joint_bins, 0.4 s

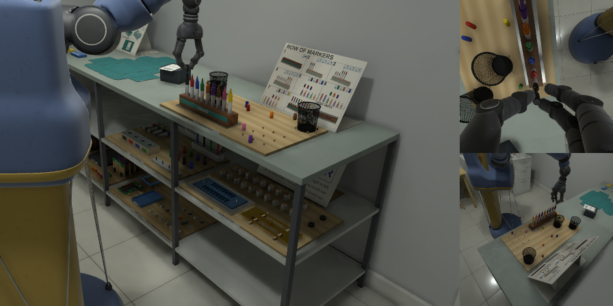R joints -14 126 5 123 -57 23 23, 562 -519 995, 1 5 -100, -41 91 4, 10, tips 0 -14 176, 15 24 178, -15 14 178. Torso joints 611. Base. Camera -1262 -479 1462, 90 -11 -43, -11 -99 4

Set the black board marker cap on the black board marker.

123 124 127 128 131 123 127 0 128 128 128 128 128 128 128 128 128 128 128 128 128
